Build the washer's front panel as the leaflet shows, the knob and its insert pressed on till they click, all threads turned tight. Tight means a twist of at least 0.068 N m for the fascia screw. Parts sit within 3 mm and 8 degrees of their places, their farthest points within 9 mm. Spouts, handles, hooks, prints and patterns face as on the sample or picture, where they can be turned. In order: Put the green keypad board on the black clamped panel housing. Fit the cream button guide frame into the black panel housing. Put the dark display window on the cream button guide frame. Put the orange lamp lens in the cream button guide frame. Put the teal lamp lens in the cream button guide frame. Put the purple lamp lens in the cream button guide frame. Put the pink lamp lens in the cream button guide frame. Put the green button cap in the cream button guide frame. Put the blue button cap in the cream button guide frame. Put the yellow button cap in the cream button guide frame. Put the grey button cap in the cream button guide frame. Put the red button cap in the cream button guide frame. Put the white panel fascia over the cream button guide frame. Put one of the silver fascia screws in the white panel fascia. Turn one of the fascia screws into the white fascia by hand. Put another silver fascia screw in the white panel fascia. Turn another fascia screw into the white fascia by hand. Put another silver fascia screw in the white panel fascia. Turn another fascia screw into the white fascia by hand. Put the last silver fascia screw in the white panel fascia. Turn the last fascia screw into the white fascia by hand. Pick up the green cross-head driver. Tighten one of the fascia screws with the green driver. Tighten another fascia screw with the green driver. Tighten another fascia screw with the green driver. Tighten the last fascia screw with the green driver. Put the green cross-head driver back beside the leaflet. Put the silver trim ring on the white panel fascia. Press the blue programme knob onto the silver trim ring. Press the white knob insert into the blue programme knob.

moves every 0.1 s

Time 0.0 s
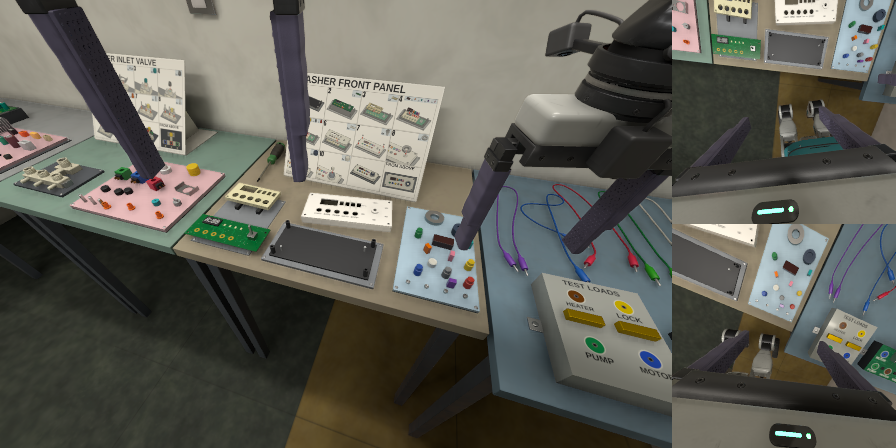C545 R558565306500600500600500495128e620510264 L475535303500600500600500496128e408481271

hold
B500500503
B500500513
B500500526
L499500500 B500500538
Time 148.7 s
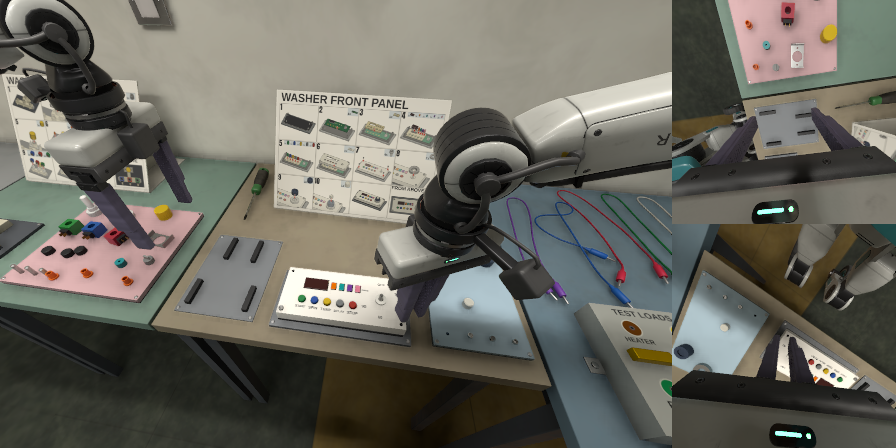C545 R529596298499600500404499471017e598504281 L428579331500600500515500599101e382510272

R542501495500462499500
R541501495500461499500
R537502495500462499500e532512475
R532504496500463499500e525511478
R526509497500470499500e519513483
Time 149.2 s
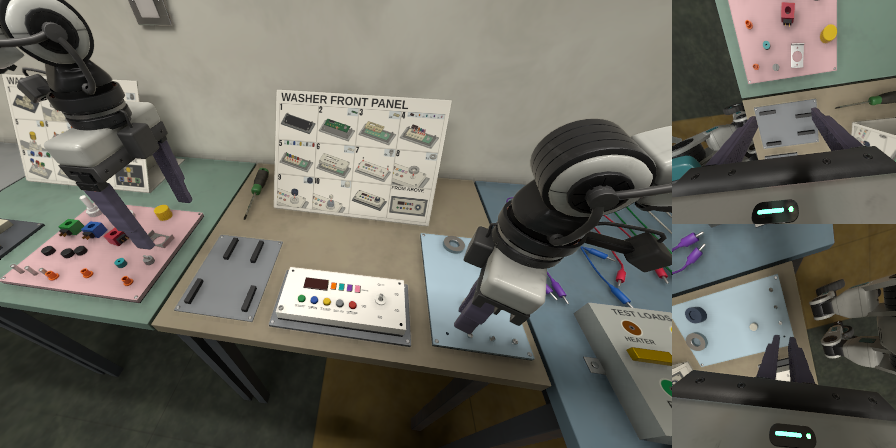C545 R549597296499600501447500415017e617511268 L428579331500600500515500599101e382510272

R521516498500483499500e515514488
R515517498500493499500e508511494
R507514499e503506499
R501509500
hold
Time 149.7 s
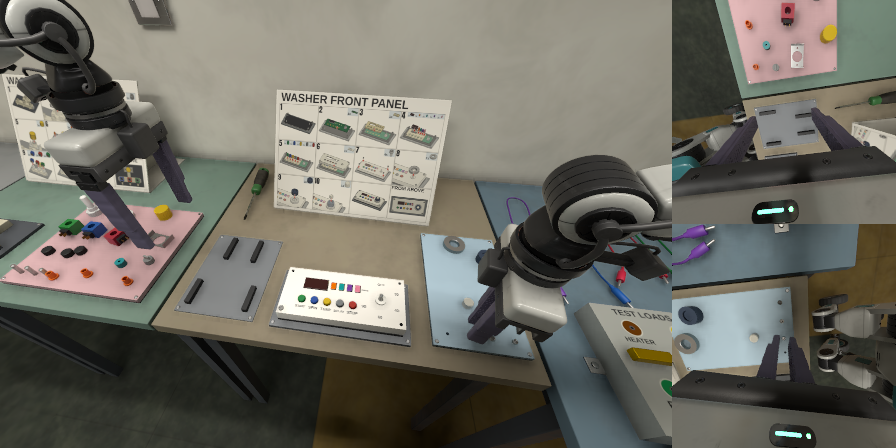C545 R556605295500600501461501408017e622517265 L428579331500600500515500599101e382510272

R500501500
hold
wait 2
R500505500
R499511500
R499513501
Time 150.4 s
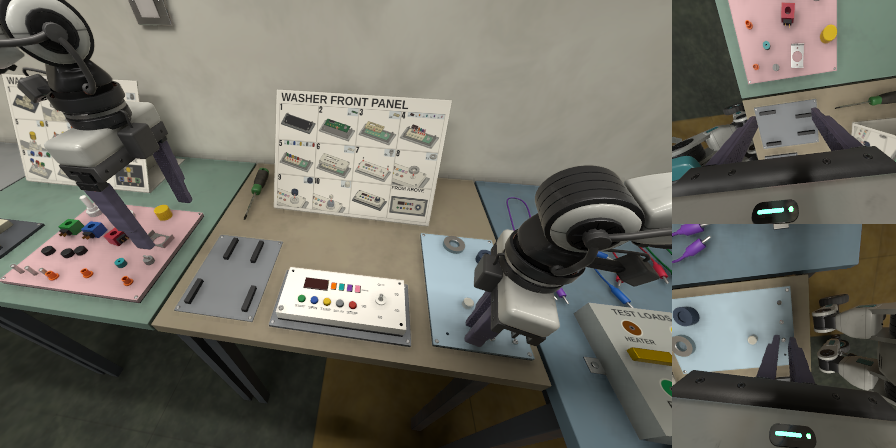C545 R556608295500600500461501408017e621517266 L428579331500600500515500599101e382510272

R500511501
R500506500
hold
R500500500
R500500500500500500483
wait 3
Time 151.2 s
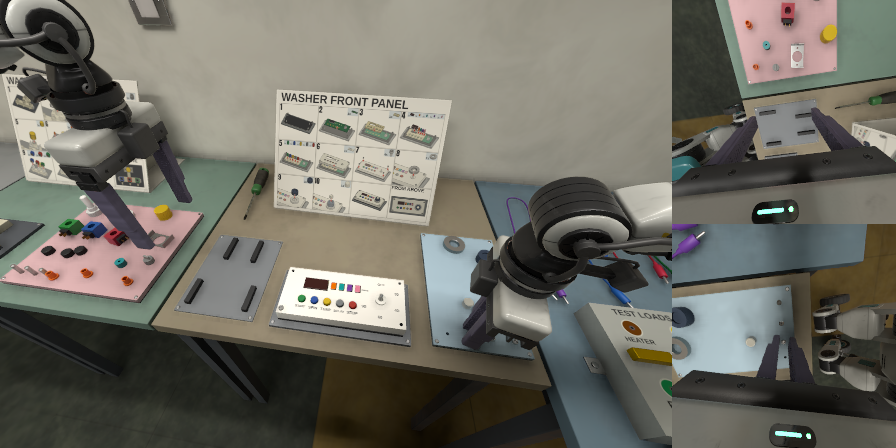C545 R556610295500600501461501408017e621519267 L428579331500600500515500599101e382510272

hold
hold
hold
hold
R500493500
R499485501
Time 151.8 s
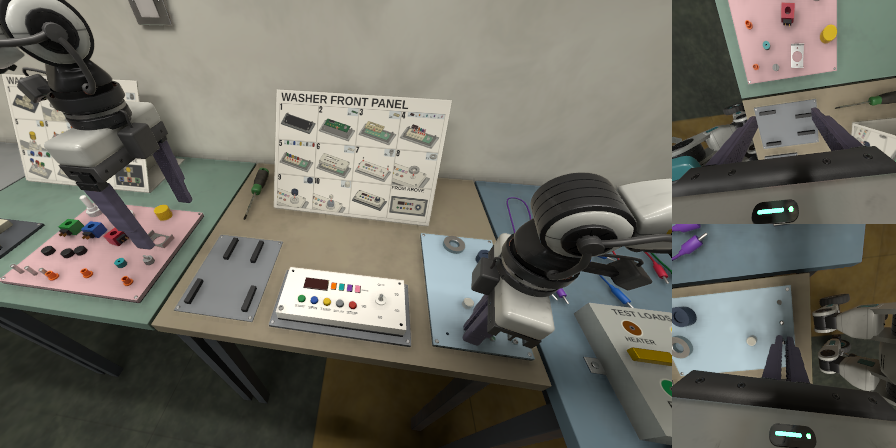C545 R556608295500600501461501408008e621518266 L428579331500600500515500599101e382510272

R495472502
R490464503499498500500e495481499
R484470505499486500500
R479482507500473500500
R475492509500465500500
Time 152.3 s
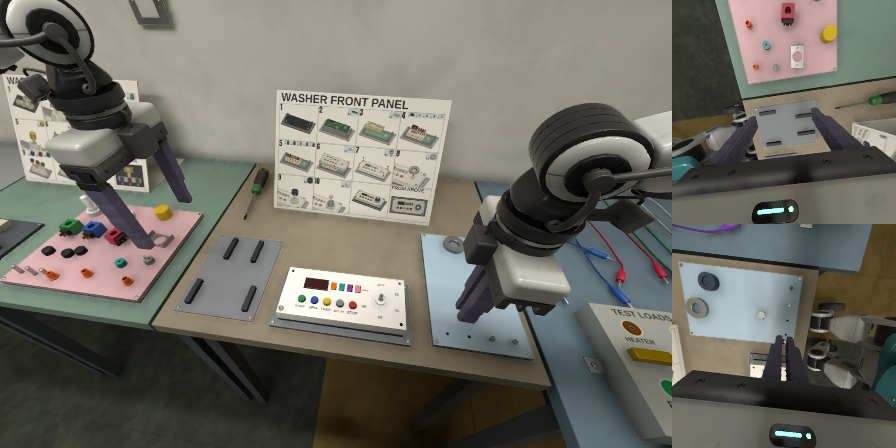C545 R548594298500600500488500401008e617511269 L428579331500600500515500599101e382510272

R471497510500463500500
R468499511500463500500e474497524
R467500512500463501500e472497523
R467500512500463501500
R467500512500463500500
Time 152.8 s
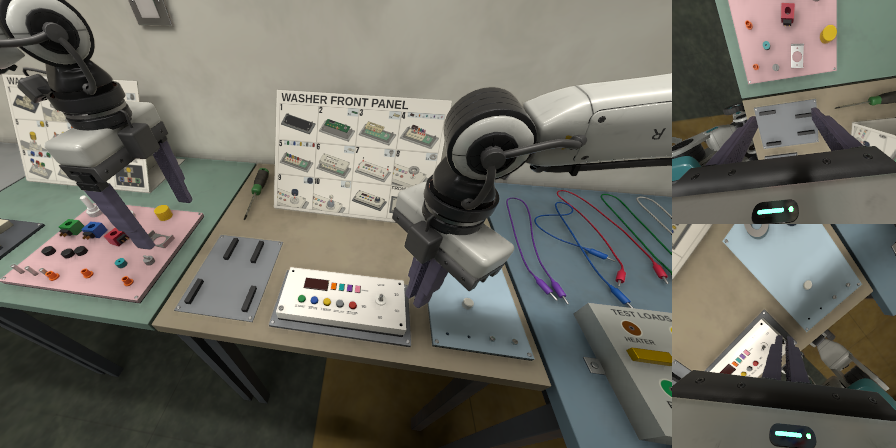C545 R532594303500600500549500413008e602511282 L428579331500600500515500599101e382510272

R467500512500462500500
R466500512500462501500
R466500512501463501500
R467500511501463500500e469504514
R467500511500462500500e469504512
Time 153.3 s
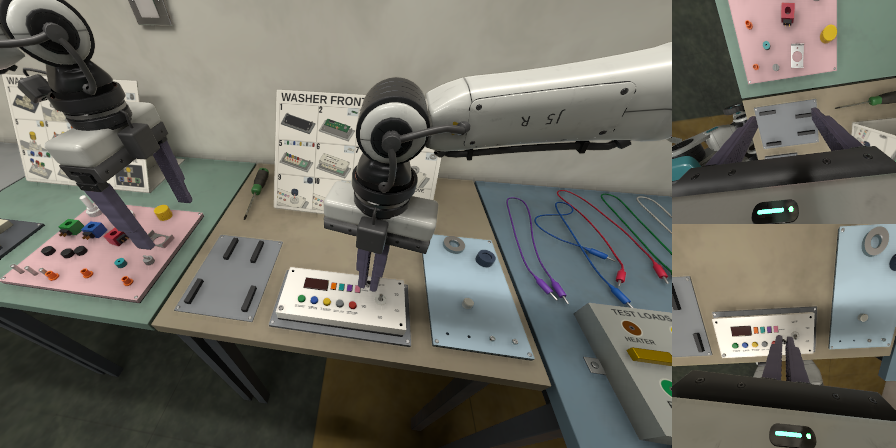C545 R514594310501600500594499466008e585514292 L428579331500600500515500599101e382510272

R467500512500462501500e469506511
R467500512500463501500
R467500512501463500500
R467500511501462500500
R469501511501463501500
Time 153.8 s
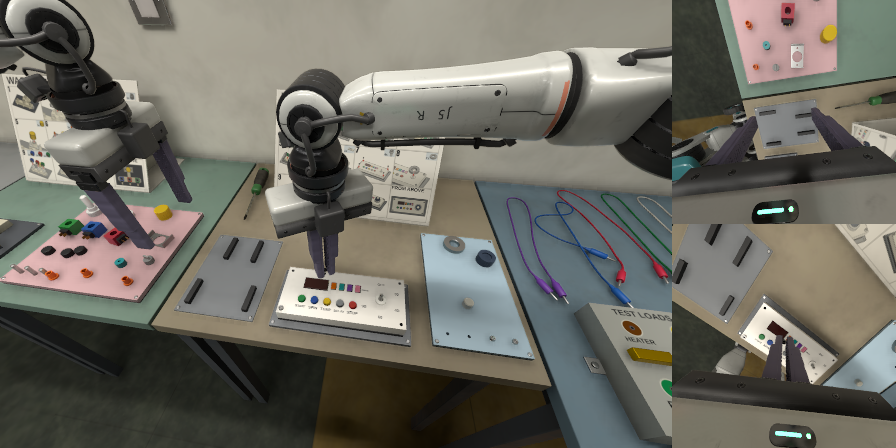C545 R494594317501600500591500542008e567518297 L428579331500600500515500599101e382510272

R473502510500464501500
R477504508500466500500
R480508507501477500500
R483512506501489501500
R490513503501496501500
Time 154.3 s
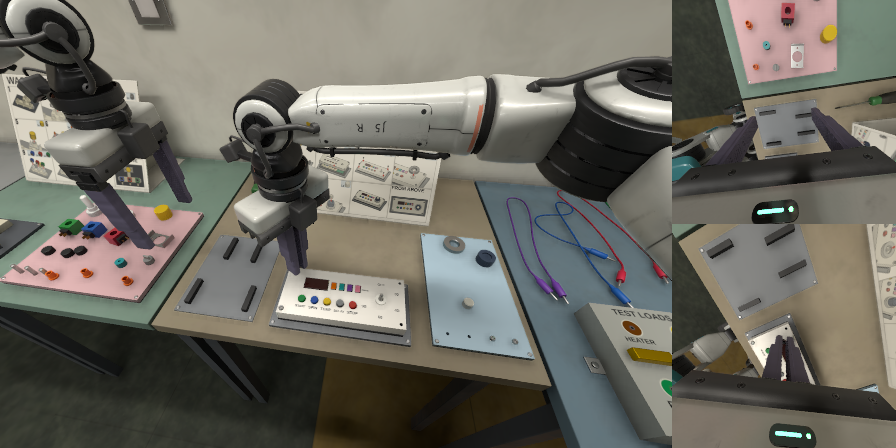C545 R483598320500600500565500576008e555524299 L428579331500600500515500599101e382510272

R497511501
R500506500500500500500
hold
R500500500
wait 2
R500500501
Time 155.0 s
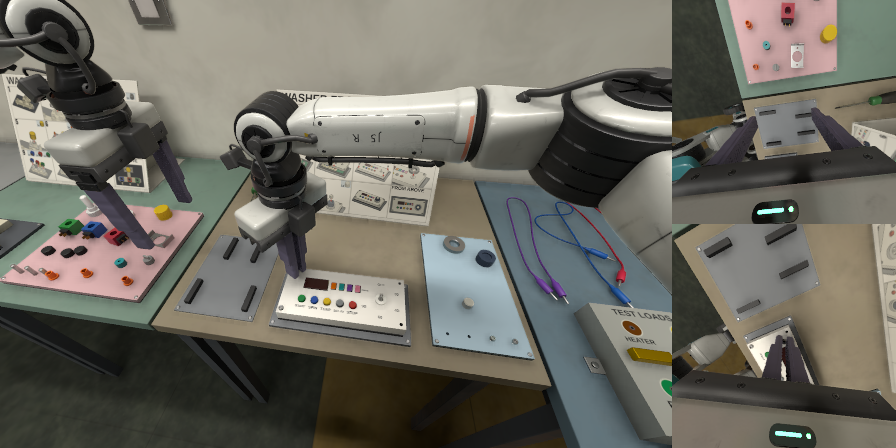C545 R482600321500600500565500576008e554526299 L428579331500600500515500599101e382510272

R498501503
R497501504
R497502504
R497502504
R497502504
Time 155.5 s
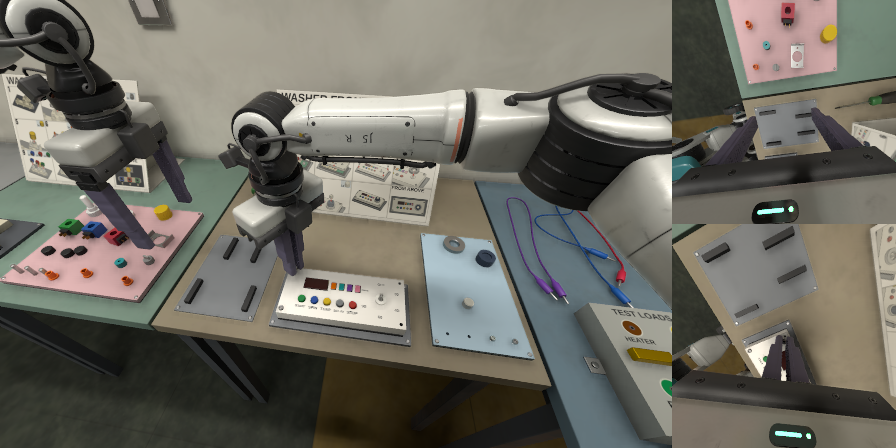C545 R481601323500600500565500576008e552526299 L428579331500600500515500599101e382510272

R497503504
R498504503
R499504501
R500504500
R500504500
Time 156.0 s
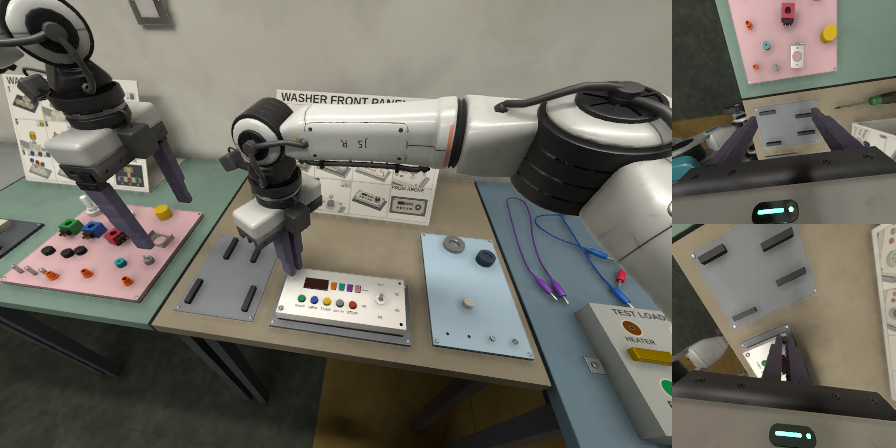C545 R480603324500600500565500576008e551528299 L428579331500600500515500599101e382510272

hold
R501501500
hold
hold
R501500501500522500500
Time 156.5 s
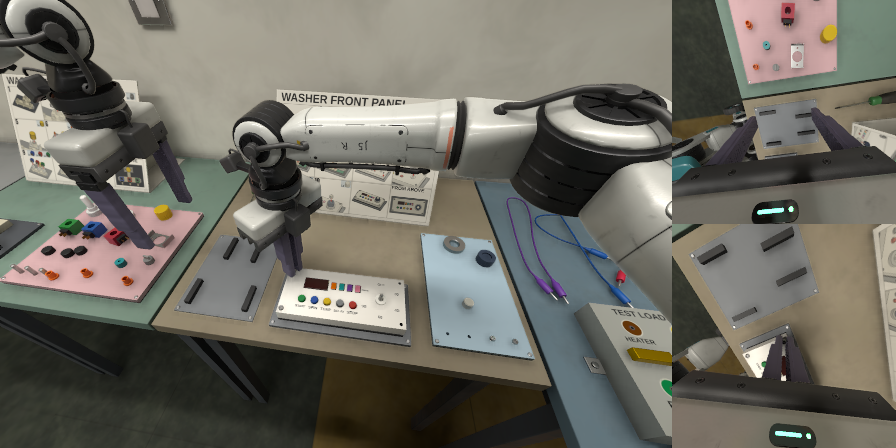C545 R480604324500600500568500574007e551528299 L428579331500600500515500599101e382510272

R501500501500544500500e498492499
R501500501500552499500
R501500501500553499500
R501500501500554500500
R501500501500553500500
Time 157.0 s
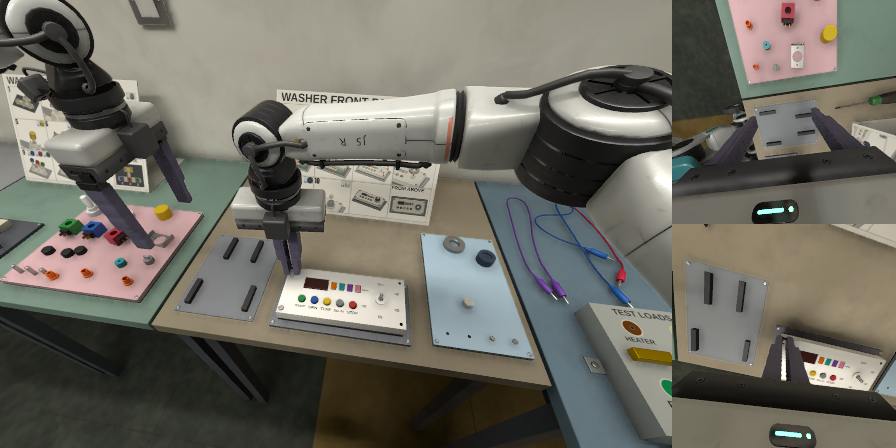C545 R480604324500600500600500495007e550525298 L428579331500600500515500599101e382510272

R501500501500553500500
R502500501500553500500
R502500501500553499500
R502500501500554499500
R502500501500554499500
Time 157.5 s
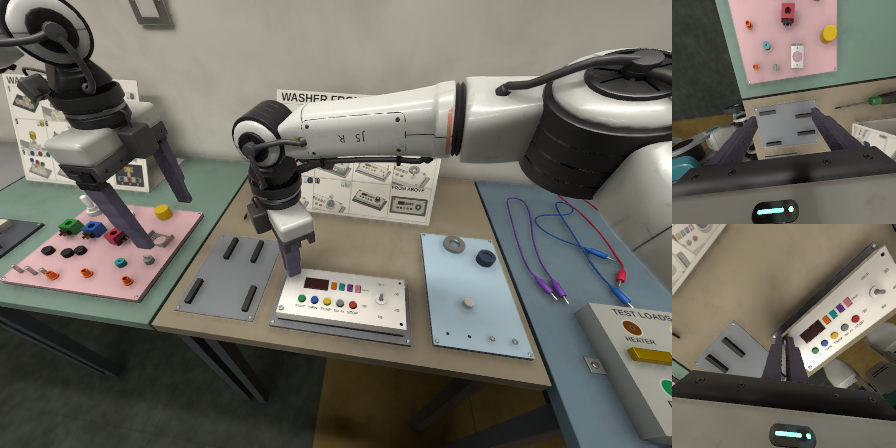C545 R480604324500600500541500409007e550522298 L428579331500600500515500599101e382510272

R502500501500553499500e497490497
R502500500500553499500
R502500500500553499500
R502500500500553499500
R502500500500553499500
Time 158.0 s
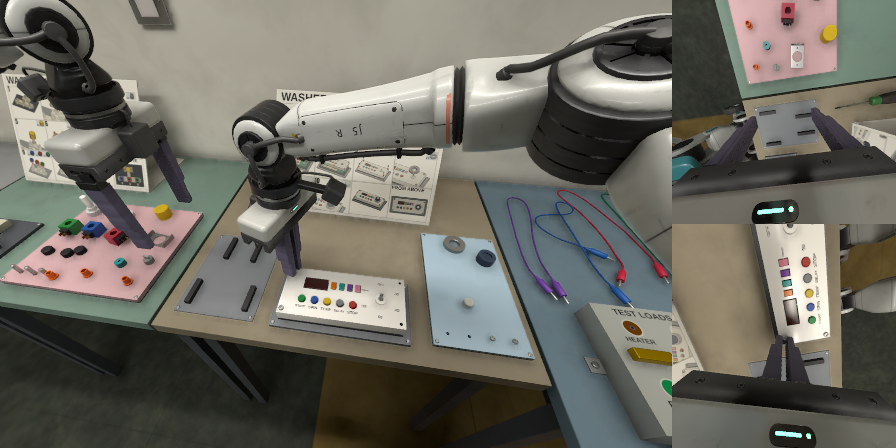C545 R480604324499600500454499411007e548518297 L428579331500600500515500599101e382510272

R502500500500553499500
R502500500500553499500
R502501500500553499500e494488495
R502501500500553499500
R502501500500553499500
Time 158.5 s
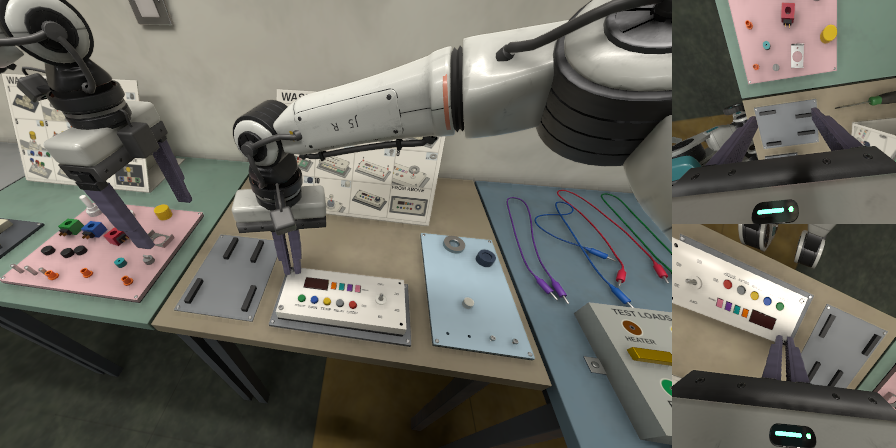C545 R480604324499600500400499500007e546513295 L428579331500600500515500599101e382510272

R502501500500553499500
R501501500500553499500
R501501500500553499500e495494497
R501501500500553499500
R501501500500553500500e496495497
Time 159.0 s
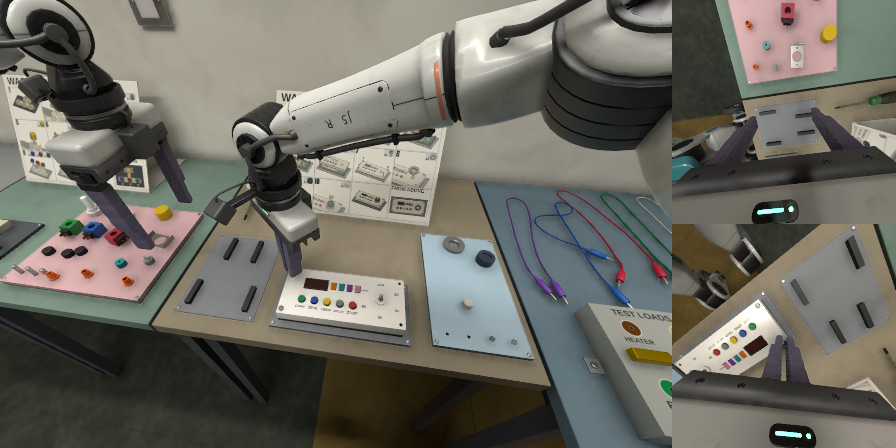C545 R480604324500600500446500584007e543509293 L428579331500600500515500599101e382510272

R501501500500553500500
R501501500500550500510
R501501500500531499506
R501501500500511499500
hold
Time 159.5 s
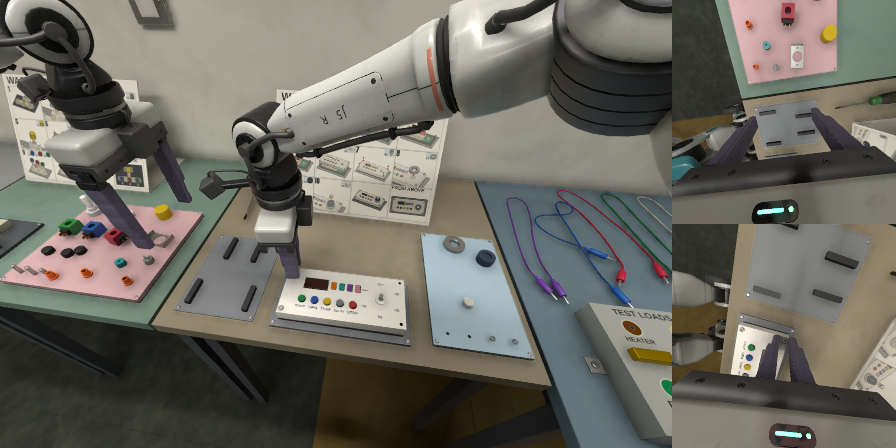C545 R480604324500600500501500600013e541506291 L428579331500600500515500599101e382510272

hold
hold
hold
hold
R500500500500478500500
R500500500500455500500
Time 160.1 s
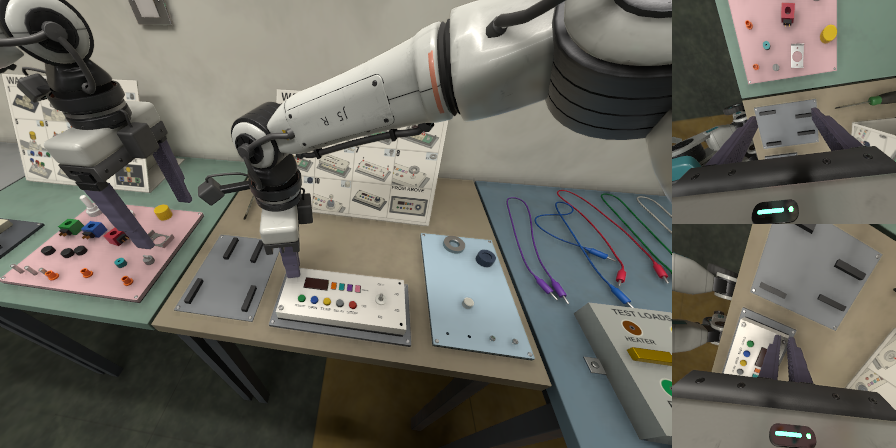C545 R480604324500600500478500598013e541507291 L428579331500600500515500599101e382510272

R500500500499448500500
R500500500500447500500
R500500500500447500500
R500500500500447500500
R500500500500447500500
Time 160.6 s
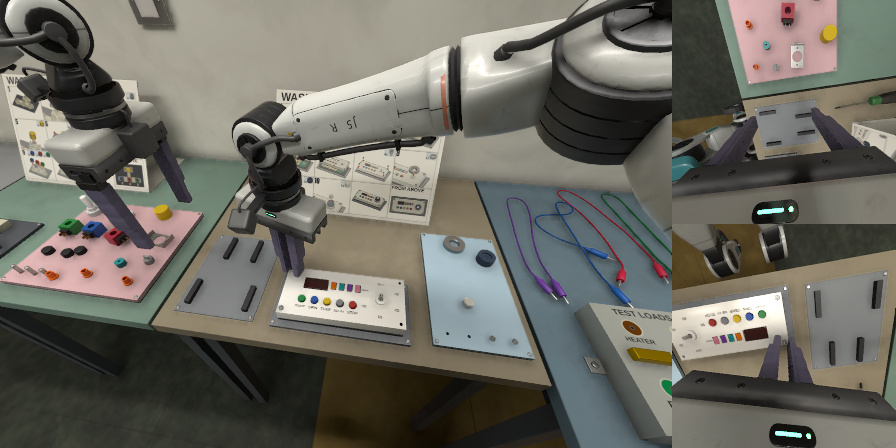C545 R480604324500600500410500544013e545513294 L428579331500600500515500599101e382510272

R500500500500447500500
R500500500500447500500
R500500500500447500500
R500500500500447500500
R500500500500448500500
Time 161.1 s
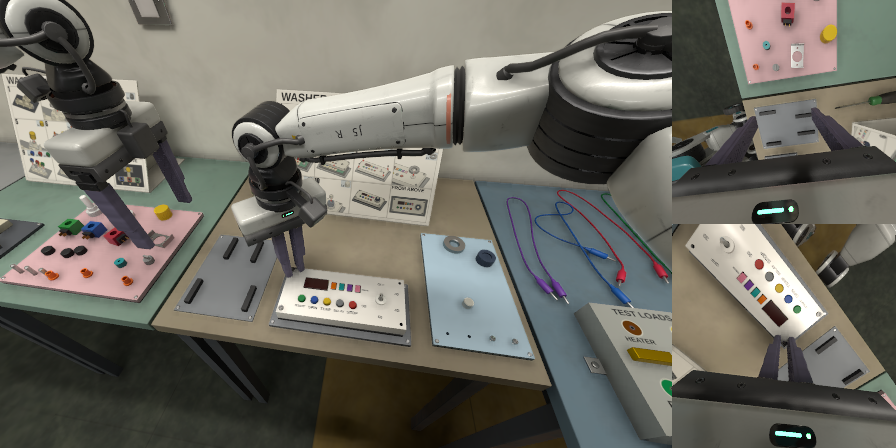C545 R480604324500600500415500448013e548518297 L428579331500600500515500599101e382510272

R500500500500448500500e502505502
R500500500500447500500
R500500500500447500500
R500501500500447500500
R500500500500447500500
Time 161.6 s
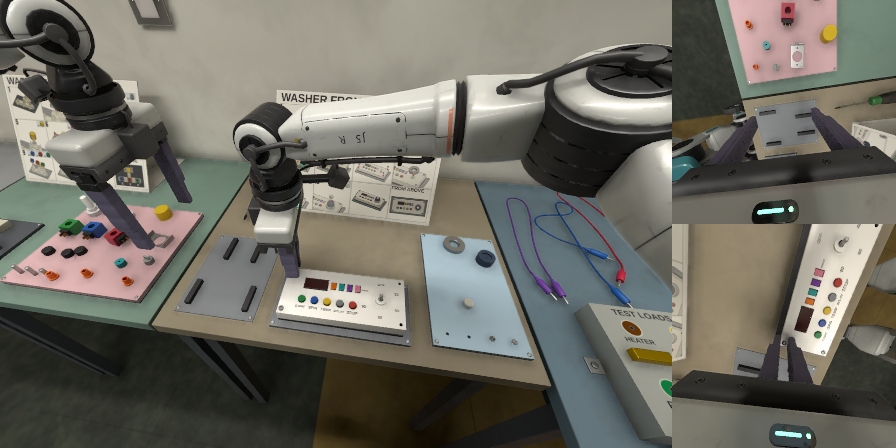C545 R480604324500600500507500400013e549522298 L428579331500600500515500599101e382510272

R500500500500447500500
R500500500500447500500
R500500500500447499500
R500500500500447499500
R500500500500447500500
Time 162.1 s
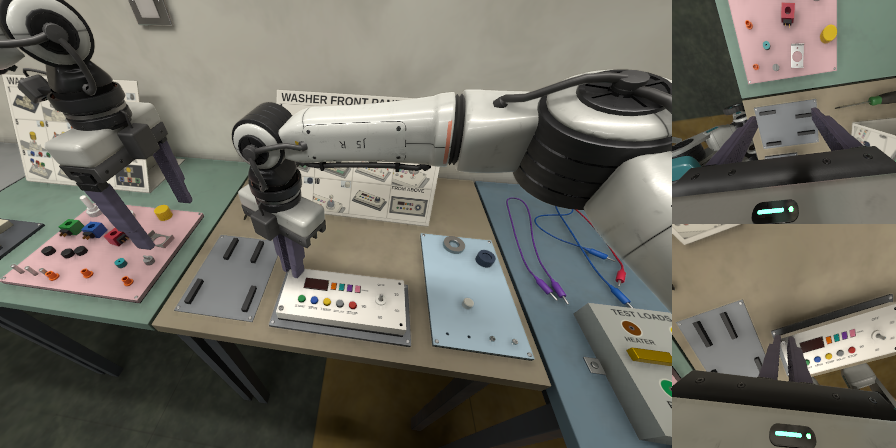C545 R480604324500600501588500452013e550526298 L428579331500600500515500599101e382510272

R500500500500447500500e502501500
R500500500500447500500
R500500500500447500500
R500501500500447500500
R500500500500447499500
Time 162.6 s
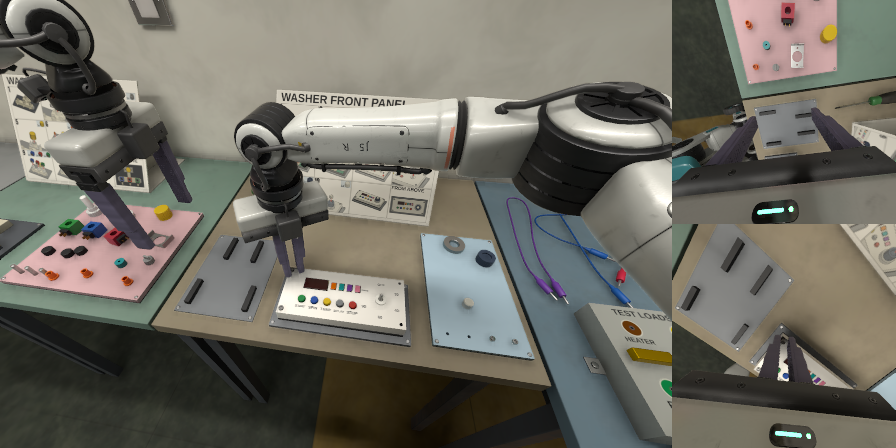C545 R480604324499600500592500539013e551528299 L428579331500600500515500599101e382510272

R500500500500451499500
R500500500500469500500
hold
hold
R499500500500500500487
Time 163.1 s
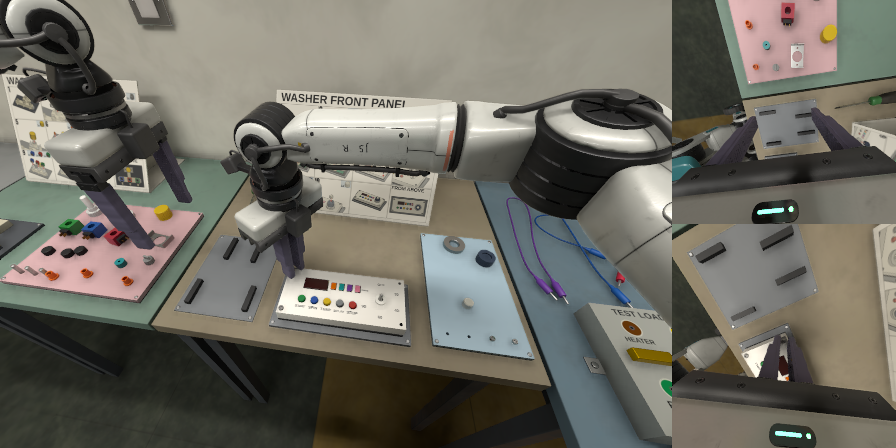C545 R480604324500600500564500576013e551529299 L428579331500600500515500599101e382510272

hold
hold
hold
hold
hold
R501500501500523500500
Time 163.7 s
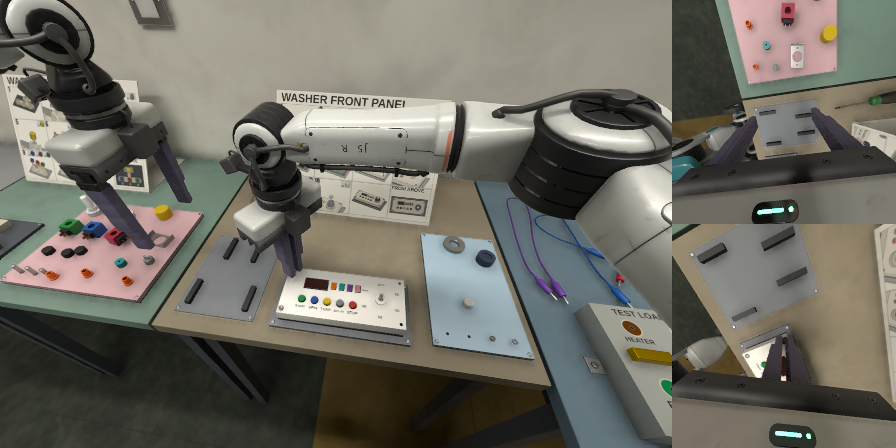C545 R480604324500600500567500574008e551529299 L428579331500600500515500599101e382510272

R501500501500545500500
R501500501500552500500
R501500501500553500500
R501500501500554499500e498491498
R501500501500554499500
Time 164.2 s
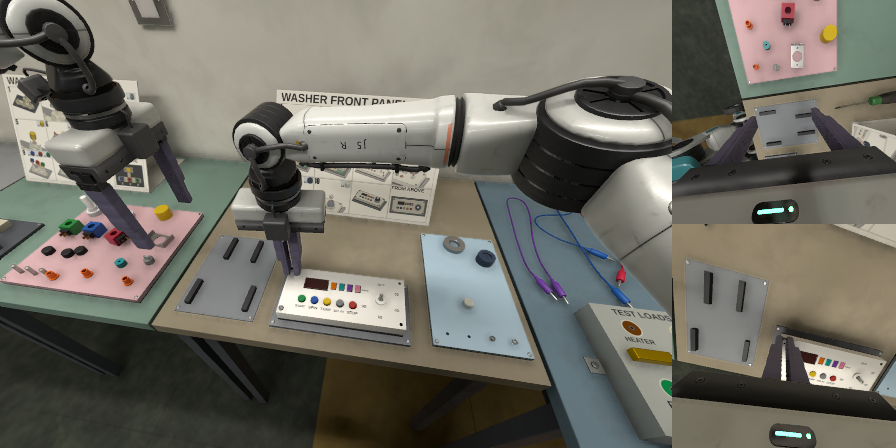C545 R480604324500600500600500495008e550527299 L428579331500600500515500599101e382510272

R501500501500554499500
R502500501500554500500
R502500501500553500500
R502500501500553499500
R502500501500554499500
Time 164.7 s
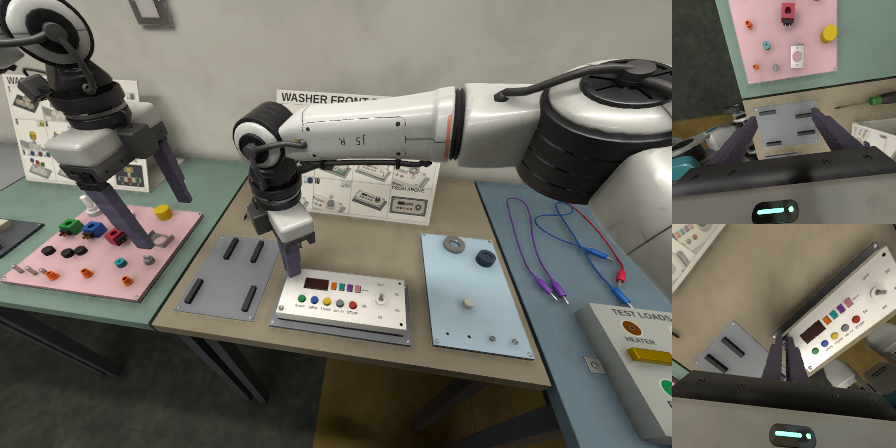C545 R480604324500600500541500409008e550524298 L428579331500600500515500599101e382510272

R502500501500554499500
R502500500500554499500
R502501500501554499500
R502501500500553499500e497489497
R502501500500553499500
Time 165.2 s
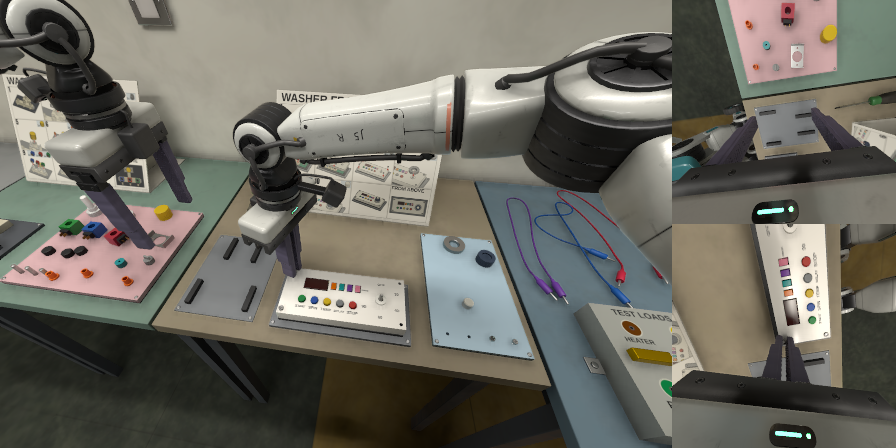C545 R480604324499600500446500416008e549520297 L428579331500600500515500599101e382510272

R502501500500554499500
R502501500500554499500
R502501500500553499500
R502501500500553499500
R502501500500554499500
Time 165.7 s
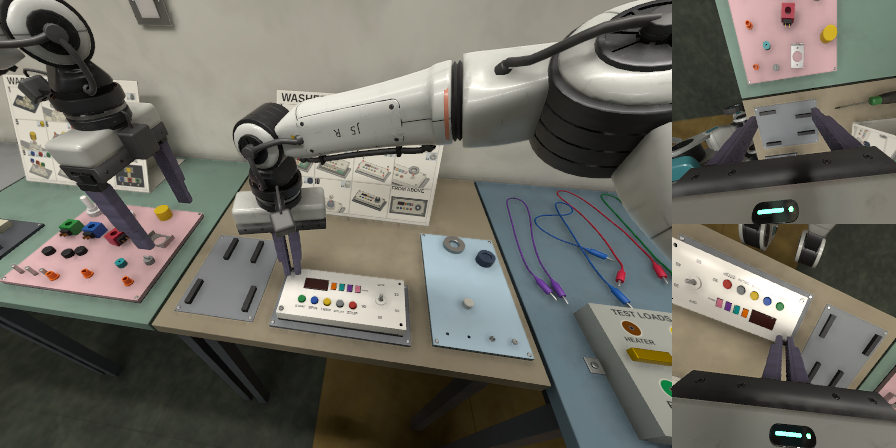C545 R480604324500600500400500490008e547516296 L428580331500600500515500599101e382510272

R501501500500554500500
R501501500500553500500
R501501500500553499500
R501501500500553499500e492488493
R501501500500553500500
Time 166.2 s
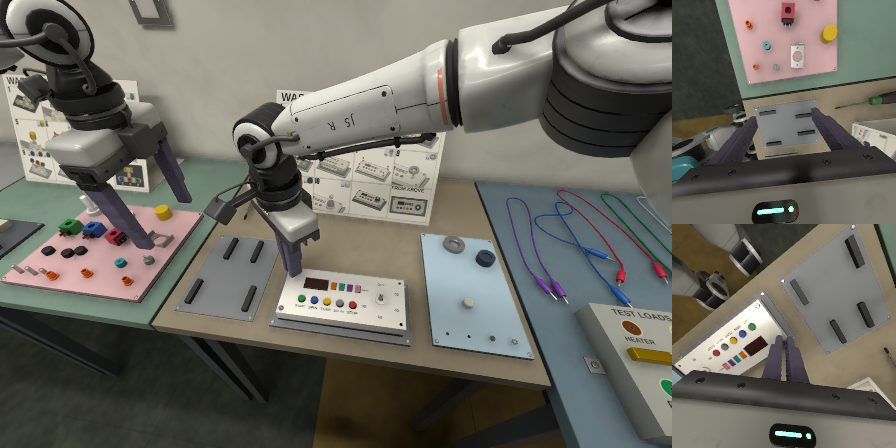C545 R480604324500600500446500584008e544511294 L428579331500600500515500599101e382510272

R501501500500553500500
R501501500500549500510
R501501500500531499506
R501501500500511499500
hold
